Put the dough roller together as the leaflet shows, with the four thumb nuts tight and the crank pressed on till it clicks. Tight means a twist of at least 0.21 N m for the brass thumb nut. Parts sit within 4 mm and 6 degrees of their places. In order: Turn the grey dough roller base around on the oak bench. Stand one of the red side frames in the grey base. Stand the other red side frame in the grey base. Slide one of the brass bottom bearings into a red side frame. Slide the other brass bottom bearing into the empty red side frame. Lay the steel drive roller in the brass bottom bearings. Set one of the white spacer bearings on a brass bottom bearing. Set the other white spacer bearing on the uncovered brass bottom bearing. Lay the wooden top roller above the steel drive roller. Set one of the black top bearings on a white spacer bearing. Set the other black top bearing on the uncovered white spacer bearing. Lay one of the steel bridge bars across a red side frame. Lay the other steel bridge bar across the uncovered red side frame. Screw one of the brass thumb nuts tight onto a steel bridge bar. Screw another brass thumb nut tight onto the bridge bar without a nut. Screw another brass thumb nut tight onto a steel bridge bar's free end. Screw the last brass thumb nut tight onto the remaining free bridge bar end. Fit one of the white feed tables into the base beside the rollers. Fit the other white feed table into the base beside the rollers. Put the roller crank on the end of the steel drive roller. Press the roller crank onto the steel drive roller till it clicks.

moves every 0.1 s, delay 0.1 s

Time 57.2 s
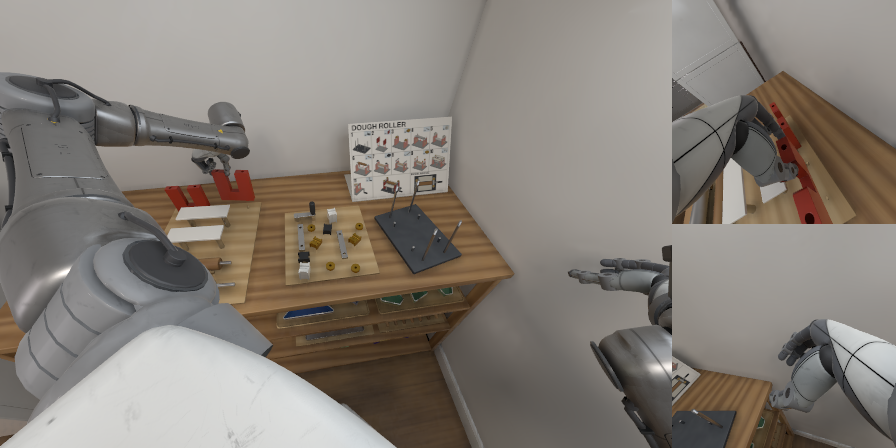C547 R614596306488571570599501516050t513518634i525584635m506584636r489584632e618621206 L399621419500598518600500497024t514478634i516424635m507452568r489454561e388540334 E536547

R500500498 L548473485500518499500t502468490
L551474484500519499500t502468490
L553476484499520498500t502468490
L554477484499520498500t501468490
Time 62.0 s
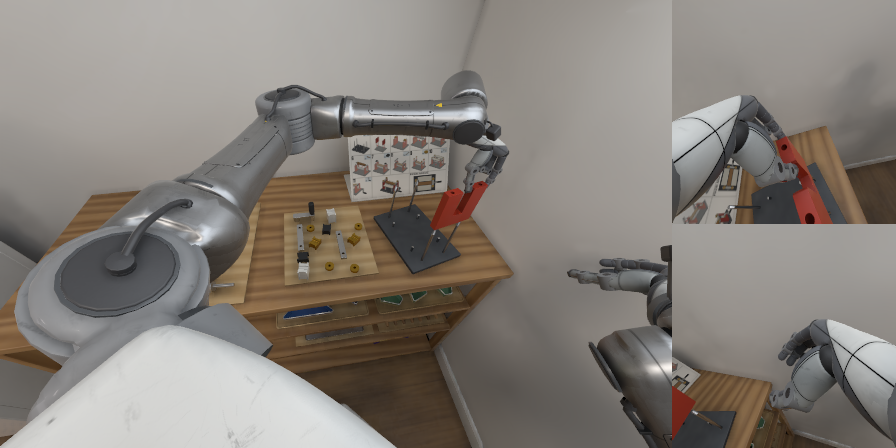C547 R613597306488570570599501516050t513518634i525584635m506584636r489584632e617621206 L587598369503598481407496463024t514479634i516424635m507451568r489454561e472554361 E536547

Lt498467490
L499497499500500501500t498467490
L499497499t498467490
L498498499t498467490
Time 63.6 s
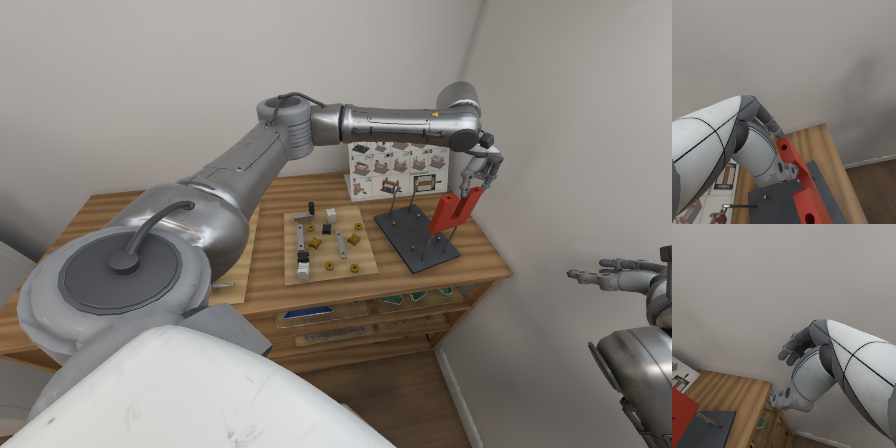C547 R613597306488570570599501516050t513518634i525584635m506584636r489584632e617621206 L586603370503598480407495463024t514479634i516424635m507451568r489454561e472557361 E536547

Lt497467490
Lt497467490
Lt497467490
Lt497467490
Lt496467490
Lt496467490
L498497499t496467490
L497498498t496467489
Lt496467489
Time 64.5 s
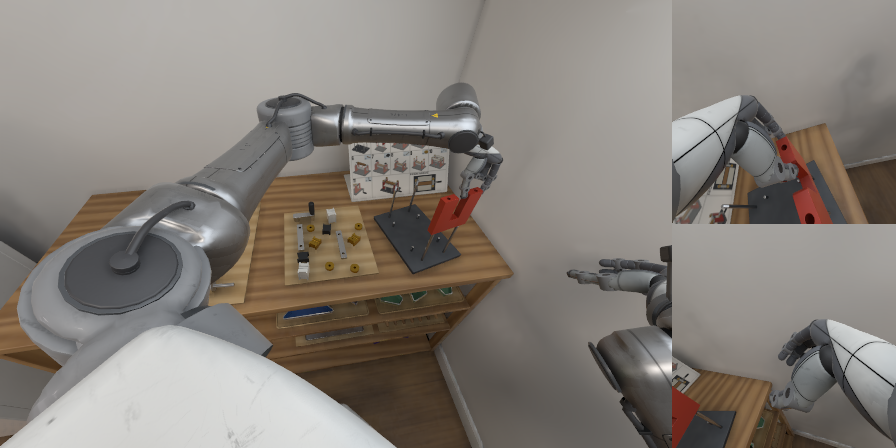C547 R613597306488570570599501516050t513518634i525584635m506584636r489584632e617621206 L586603370503598480407495463024t514479634i516425635m507451568r489454561e472557361 E536547

Lt496467490
L498497499t496467490
Lt496467490
L498499499t496467489
L499507499t496467489
L499517499t496467489
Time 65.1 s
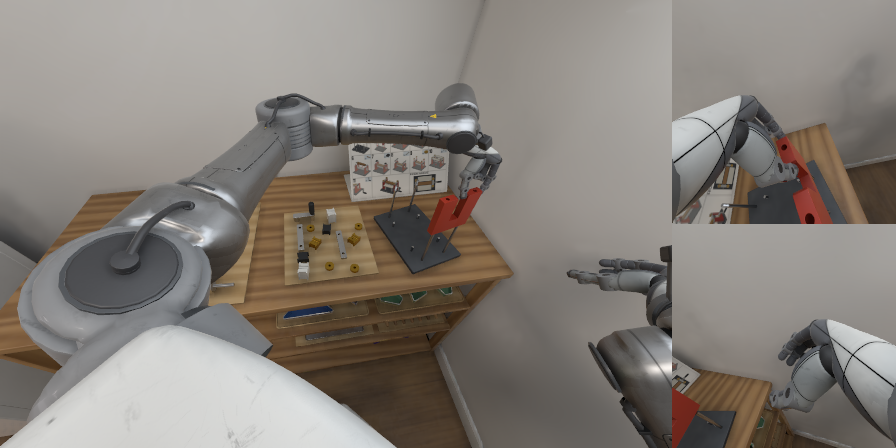C547 R613597306488570570599501516050t513518634i525584635m506584636r489584632e617621206 L586603370503598480407496463024t514479634i516424635m507451568r489454561e471557361 E536547

L499528499499500501500t496467490
L498534499t495467490
L498537499t495467490
L499537499t495467489
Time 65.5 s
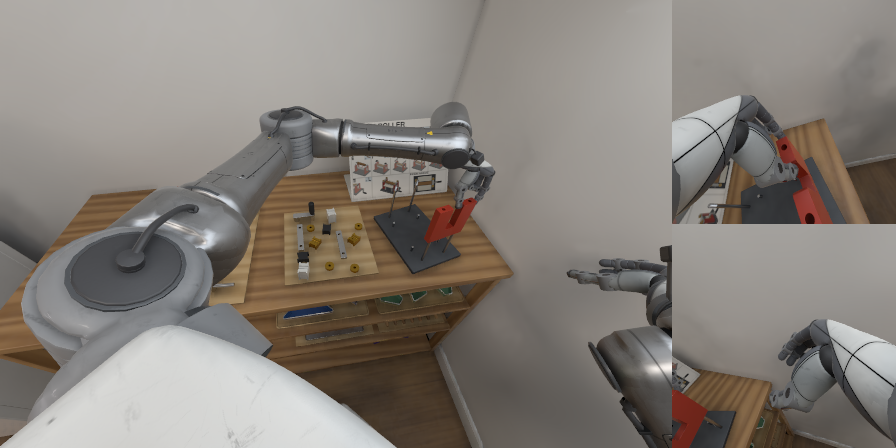C547 R613597306488570570599501516050t513518634i525584635m506584636r489584632e617621206 L586614370503598480407495463024t514479634i516424635m507451568r489454561e472564360 E536547

L499536499t495467489
L499534498t495467489
L498531498t495467489
L498525499499500500500t495467490
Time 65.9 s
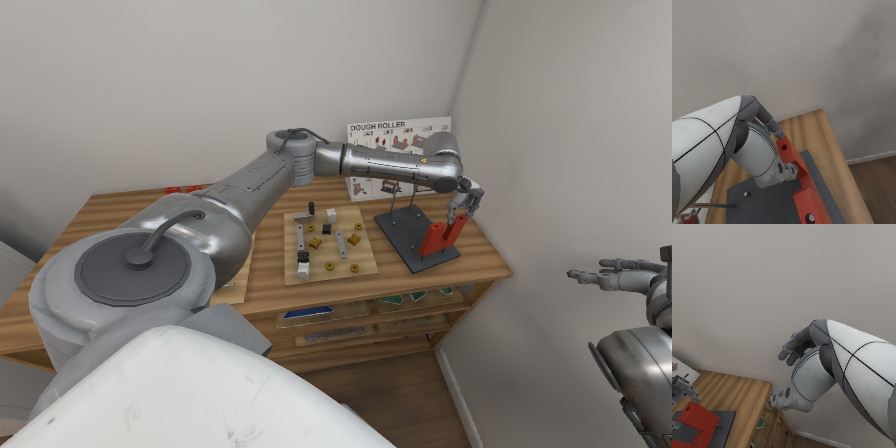C547 R613597306488570570599501516050t513518634i525584635m506584636r489584632e617621206 L586630370503598479407495463024t514479634i516424635m507451568r489454561e472573358 E536547

L499516499t495467490
L499509499t495467490e504505497
Lt495467489e504499499
Lt495467490
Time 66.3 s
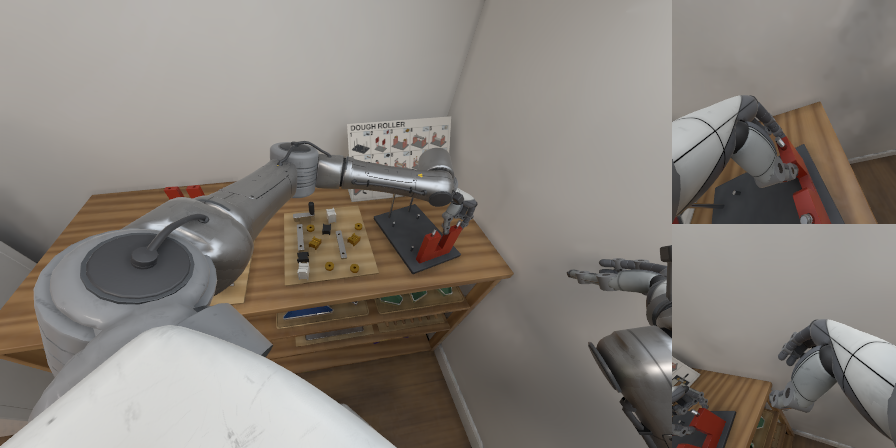C547 R613597306488570570599501516050t513518634i525584635m506584636r489584632e617621206 L586639369504598479407495463024t514479634i516424635m507451568r489454561e473578357 E536547

Lt495467489
Lt495467489
L499501499501500500500t495475493i504524493
Lt498491499i502508499
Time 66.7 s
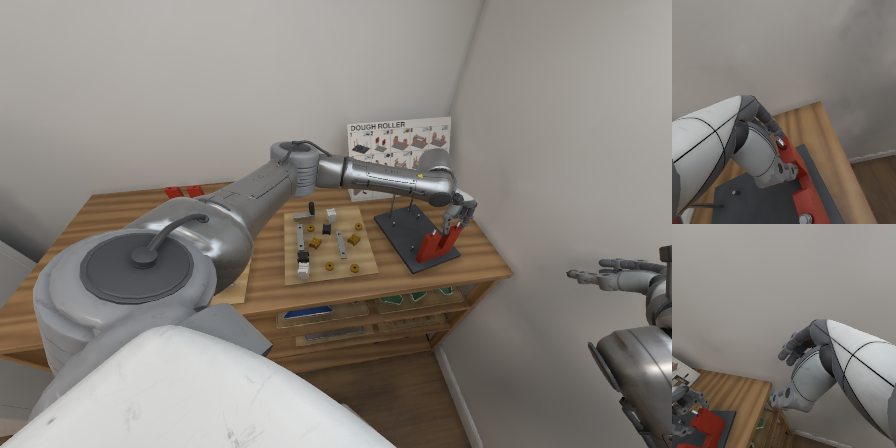C547 R613597306488570570599501516050t513518634i525584635m506584636r489584632e617621206 L586639370503598479407495463024t514479634i516425635m507451568r489454561e473578357 E536547

L498501499500500500500t500499500i500499500
Lt500501500
Li499499500
hold
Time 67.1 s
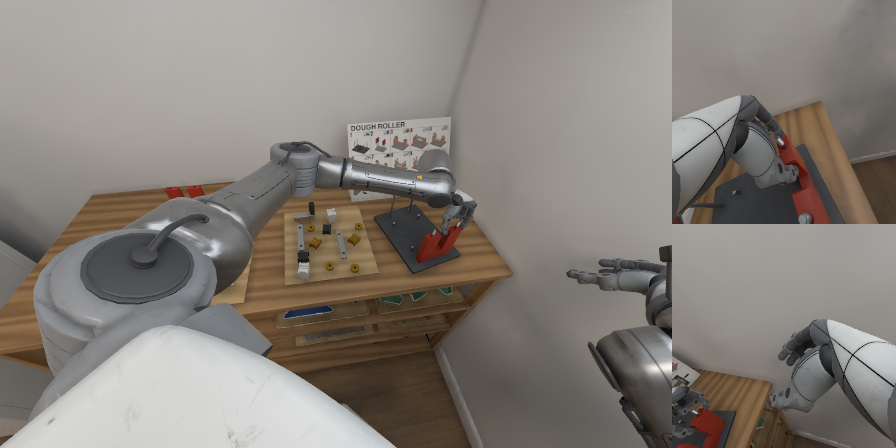C547 R614597307488570570599501516050t513518634i525584635m506584636r489584632e617621206 L586639370504598479407496463028t513481634i516422635m507451568r489454561e473578357 E536547

L499498499t500502500i500498500
L499491499t499505500i500494500m500501504r500501503
L498482499t499506500i501491500m500502507r500502506
L490474503500497500500t500503500i501494500m500502508r500503507
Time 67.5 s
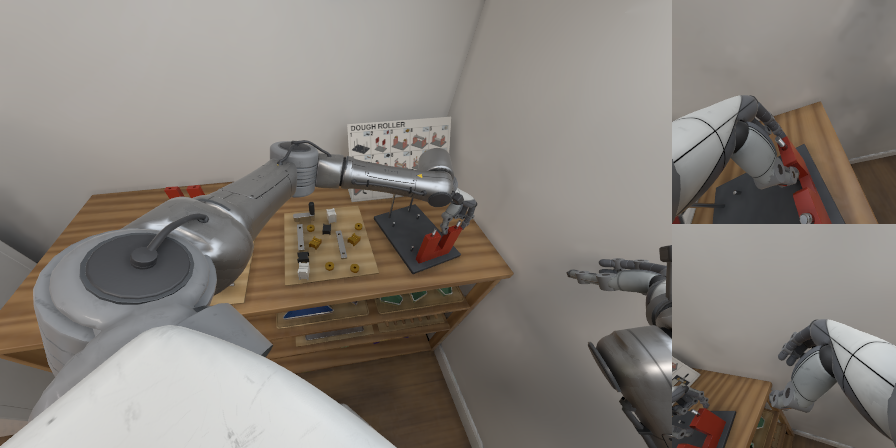C547 R613597306488570570599501516050t513518634i525584635m506584636r489584632e617621206 L586636370504598479407496463034t513485634i516416636m507453572r489455564e473576357 E536547

L480472507500494500500t500499500m500500507r500501506
L466477513500491500500m500500505r500500504
L454485517500487500500t500499500r500500503e458491506
L444492522500484500500m500500502
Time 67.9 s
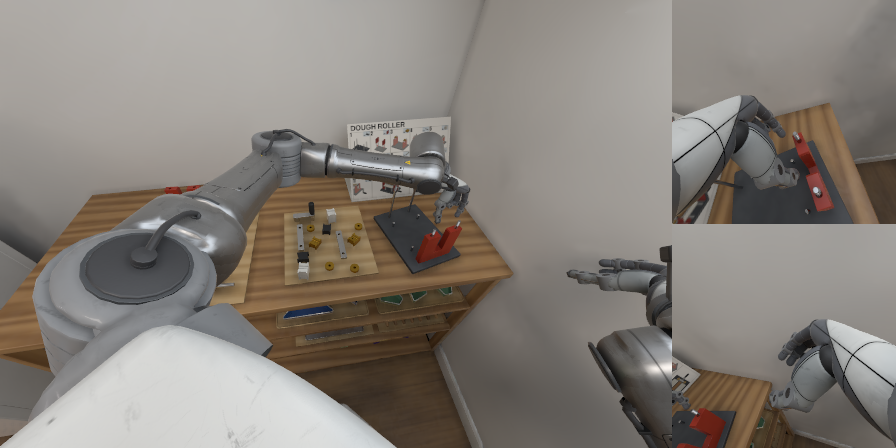C547 R613597306488570570599501516050t513518634i525584635m506584636r489584632e617621206 L576628374506598480411496454035t513485634i517413636m507453579r489456570e464573360 E536547

L440497524500483500500
L438500525500483500500
L438500525500482500500
L439500524500482500500e451493492
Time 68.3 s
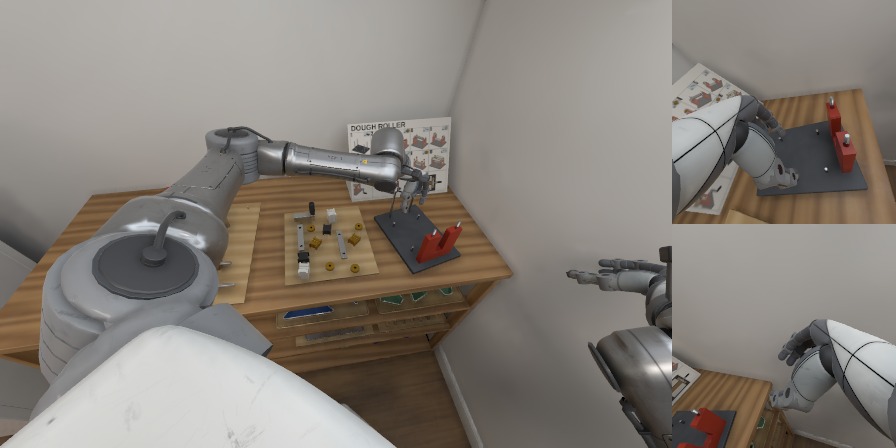C547 R614597306488570570599501516050t513518634i525584635m506584636r489584632e617621206 L552627384511598483425497434035t513485634i517413636m507453580r489457571e442572359 E536547

L439500524500482501500
L439500523500482501500
L438500522500481501500
L437499520501479500500
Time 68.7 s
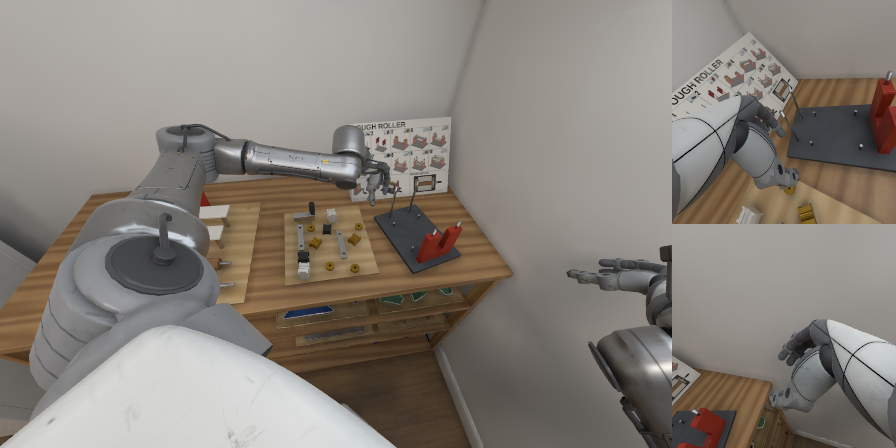C547 R614597307488570570599501516050t513518634i525584635m506584636r489584632e617621206 L527627394515598486445497416035t513485634i517413636m507453580r489457571e422568355 E536547

L437499518501477500500
L437500515501476501500e465486483
L436500513500475501500e468483483
L436500512500474501500e471483483
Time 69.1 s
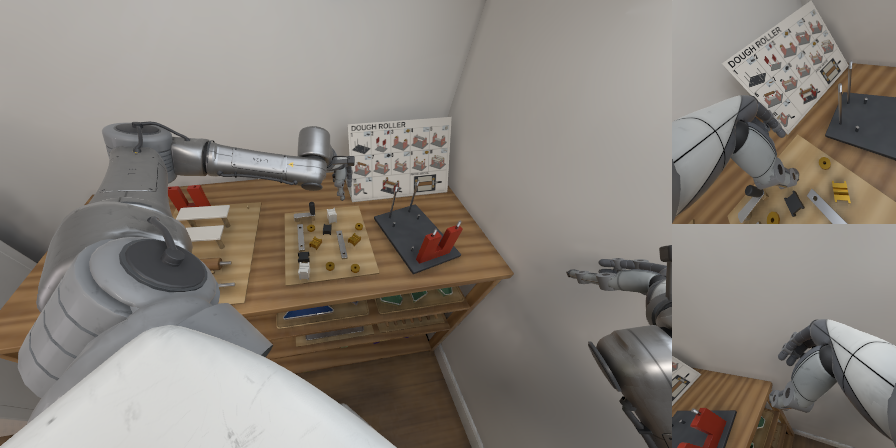C547 R614597307488570570599501516050t513518634i525584635m506584636r489584632e618621206 L501627402519598493475498403035t513485634i517413636m507453580r489457571e405564347 E536547

L436500512500473501500e474483483
L436499512501473501500
L436499512501473501500
L436500511500473501500
